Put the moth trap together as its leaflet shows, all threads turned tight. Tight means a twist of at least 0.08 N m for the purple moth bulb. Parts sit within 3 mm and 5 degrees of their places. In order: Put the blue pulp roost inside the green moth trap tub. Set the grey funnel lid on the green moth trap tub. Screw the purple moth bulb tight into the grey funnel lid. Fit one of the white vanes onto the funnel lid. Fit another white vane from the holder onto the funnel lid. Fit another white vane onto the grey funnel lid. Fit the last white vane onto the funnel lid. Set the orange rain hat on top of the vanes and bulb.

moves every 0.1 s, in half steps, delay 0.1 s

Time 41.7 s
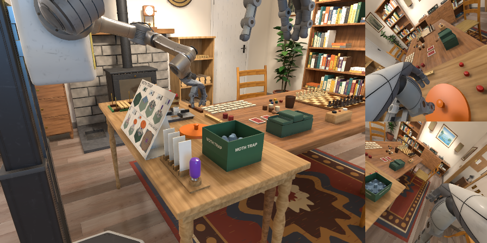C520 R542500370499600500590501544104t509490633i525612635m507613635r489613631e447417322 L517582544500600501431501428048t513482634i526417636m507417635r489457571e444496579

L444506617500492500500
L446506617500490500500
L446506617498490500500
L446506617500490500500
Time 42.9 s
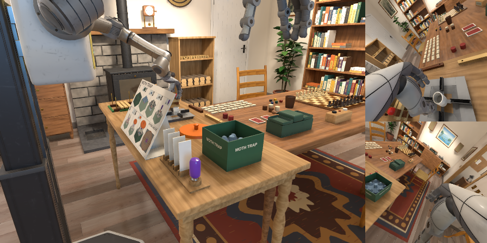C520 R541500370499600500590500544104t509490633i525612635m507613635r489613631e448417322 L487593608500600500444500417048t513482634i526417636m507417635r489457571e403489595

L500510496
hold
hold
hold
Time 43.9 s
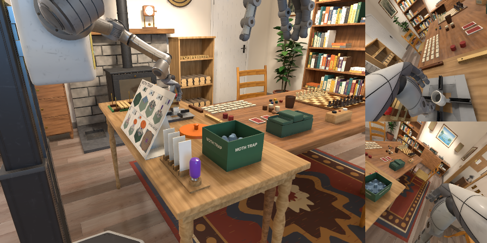C520 R542500370499600500590501544104t509490633i525612635m507613635r489613631e448417322 L487594608500600500444500417048t513482634i526417636m507417635r489457571e404490595

hold
hold
L500516498
L504536496
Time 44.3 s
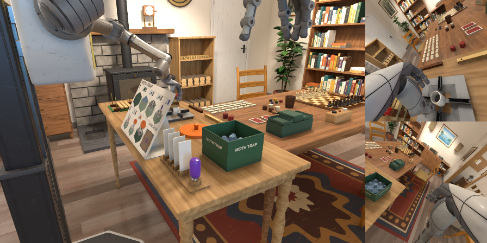C520 R542500370499600500590501544104t509490633i525612635m507613635r489613631e448417322 L488594608500600500444500417048t513482634i526417636m507417635r489457571e404491595

L506550496
L504552498
L500546498
L498534498
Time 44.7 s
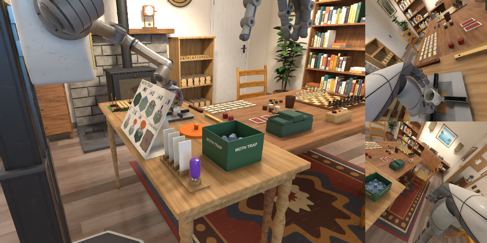C520 R542500370499600500590501544104t509490633i525612635m507613635r489613631e448417322 L489605607500600500444500417048t513482634i526417636m507417635r489457571e408498593

L498516498
L498504500
hold
hold
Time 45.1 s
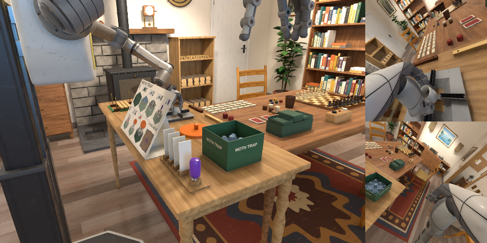C520 R541500370499600500590501544104t509490633i525612635m507613635r489613631e448417322 L489608607500600500444500417048t513482634i526417636m507417635r489457571e409500593

Lt501497500i500502500m500501500
Lt501494500i500506500m500505500
Lt501494500
Lt501495500i500506500m500505500
Lt501496500i500506500m500505500
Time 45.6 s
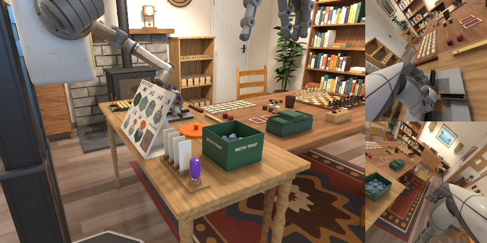C520 R542500370499600500590501544104t509490633i525612635m507613635r489613631e448417322 L489608607500600500444500417037t514476634i526423636m507422635r489457571e409500593

Li500506500m500505500
Lt500502500i500506500m500505500
Li500506500m501500500
Lt501493499i499503499m500502499
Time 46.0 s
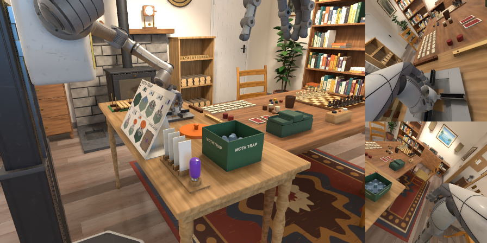C520 R542500370499600500590501544104t509490633i525612635m507613635r489613631e448417322 L489608607500600500444500417032t514477634i526430636m507427635r489457571e409500593

Lt502478495i499506497m500507497r500499498
Lt503474493i499508497m499510497r500500497
Lt502481495i499508497m499508497r500500497
L498494500t501480494i498510497m499510496r500500497
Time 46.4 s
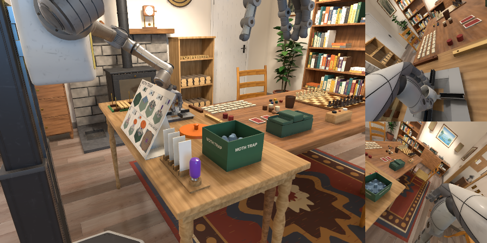C520 R542500370499600500590501544104t509490633i525612635m507613635r489613631e448417322 L489608607500600500444500417028t515472634i526430635m506427635r489457568e409500593

L498474498t501480494r500500497
L498446498t502478494i498511497m500511496r500500497
L498412500t502476493i498512497m500512496r500499497
L500388496t502475492i498513496m500513495r500499497
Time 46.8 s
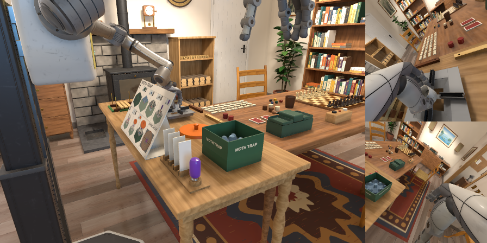C520 R542500370499600500590501544104t509490633i525612635m507613635r489613631e448417322 L489602607500600500444500417027t515472634i526430635m506427635r489456565e407497594

L504378482500498500500t502472491i498514496m500514495r500499497
L515386463t502471490m500515495r500499497e496438504
L530410431t502471490e522458498
L544436406t502470489m500515494r500499499e546482492
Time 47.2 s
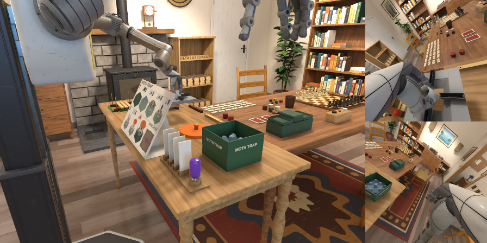C520 R541500370499600500590501544104t509490633i525612635m507613635r489613631e447418322 L491578602501600501445501417027t515472634i526431635m506427635r489455561e403483596

L553458389t502471490i498514495r500499499e567500486
L554472383500498502500t502471490
L552482383t502471490
L552486383500498500500t502471490
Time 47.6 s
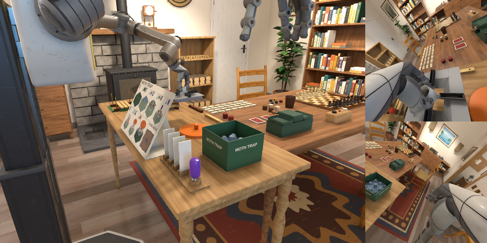C520 R542500370499600500590501544104t509490633i525612635m507613635r489613631e447418322 L503570577500600501445501416026t515471634i526431635m507427635r489454560e419483592

L552490383t502471490
L552490383t502471490
L554490383498498500500t502471490
L552490383t502471490
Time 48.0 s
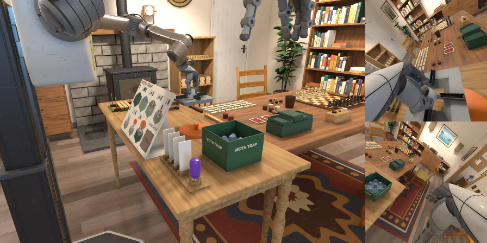C520 R542500370499600500590501544104t509490633i525612635m507613635r489613631e447418322 L515569553500600500446500416026t515471634i526431635m507427635r489454560e439487584

L553492385t502471490
L551492385t502471490
L551492385500498500500t502471490
L551490385t502471490
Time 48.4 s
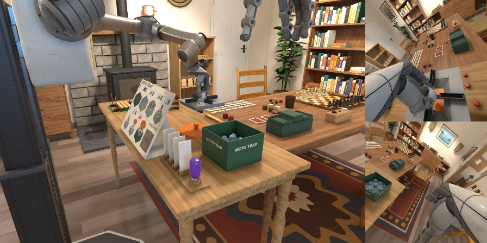C520 R542500370499600500590501544104t509490633i525612635m507613635r489613631e447418322 L527568528500600500447500415026t515471634i526431635m507427635r489454560e458491569

L551490385t502471490
L551490385500500498500t501471490
L553492385500498498500t501471490
L551492387t501471490i497513496e557516393
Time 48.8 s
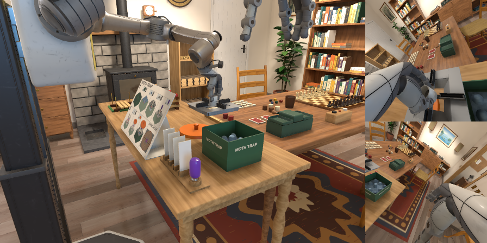C520 R542500370499600500590501544104t509490633i525612635m507613635r489613631e447418322 L538566504500600500448500414026t515471634i526431635m507427635r489454560e473493549

L549496392500498498500t501471490
L544500400t501471490
L532504425t501471490
L518506454t501471490
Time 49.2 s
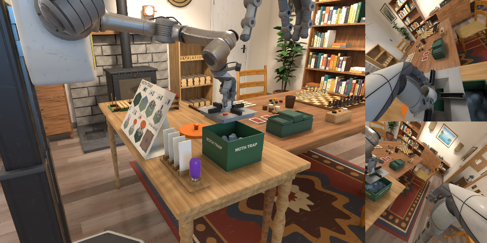C520 R542500369499600500590501544104t509490633i525612635m507613635r489613631e447417323 L548567484499600500449500414027t515471634i526431635m507427635r489454560e482495528

L509504483t501471490
L502502496t501471490
Lt501471490
Lt501471490
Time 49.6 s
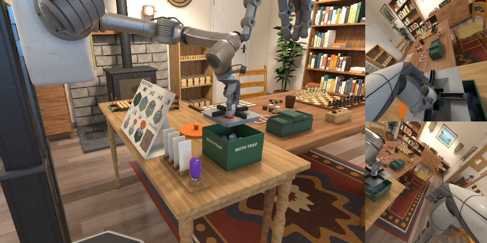C520 R542500370499600500590501544104t509490633i525612635m507613635r489613631e447417323 L549568481500600500449500414027t515471634i526430635m507427635r489454560e483496525

Lt501471490
Lt501471490
L496496502t501471490
Lt501471490
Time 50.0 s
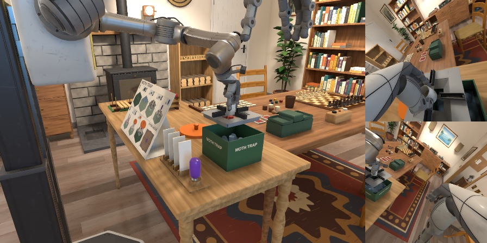C520 R542500369499600500590501544104t509490633i525612635m507613635r489613631e447417322 L550568481500600500449500414027t515471634i526430635m507427635r489454560e483496525

L497502492t501471490
L498514472502500502500t501471490
L498526456t501471490
L500532454502500502500t500471490
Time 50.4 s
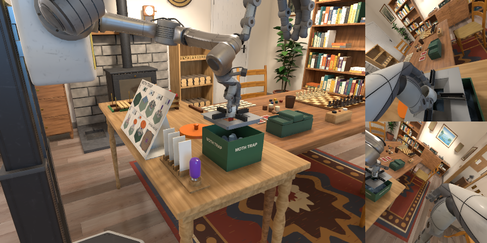C520 R542500370499600500590501544104t509490633i525612635m507613635r489613631e447417322 L550571476499600501449501414027t515471634i526430635m507427635r489454560e484497519

L499530466t500471490
L499524484t500471490
L498520498t500471490
L496518504t500471490
